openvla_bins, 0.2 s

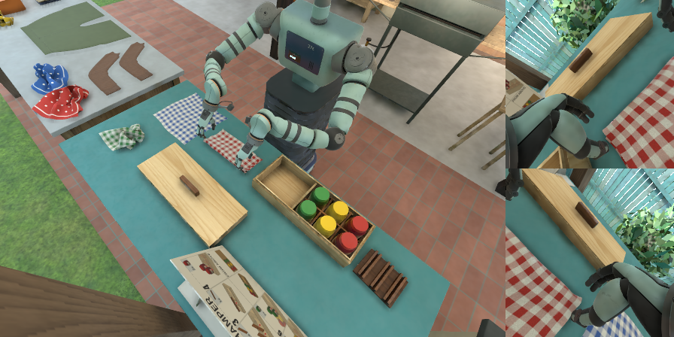R -195 -161 1046, 4 46 89, -68 67 -32, 43, tips 12 12 105, 18 67 105, 3 67 105. L -32 -29 972, 3 45 89, 68 -67 31, 43, tips 13 -11 104, 18 -67 105, 3 -67 105. Base. Camera 1646, 7 -55 -83

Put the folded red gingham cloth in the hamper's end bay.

131 127 128 128 124 123 172 128 123 128 128 134 128 128 133 128 127 127 128 126 131 135 173 128 133 128 128 123 128 128 122 128 128 128 128
